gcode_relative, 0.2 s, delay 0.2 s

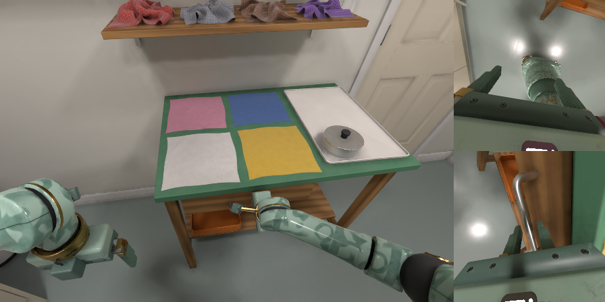R 502 -161 730, 57 1 -82, 82 0 57, 32. L 321 218 914, 1 -1 -100, 0 -100 1, 110. Base. Head -8 45. Camera 148 -11 1374, 70 -10 -71, -14 -99 0

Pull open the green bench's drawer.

T1 G91 G1 X0.3 Y0.1 Z-0.3 A0.0 B0.0 C0.0 S25.5
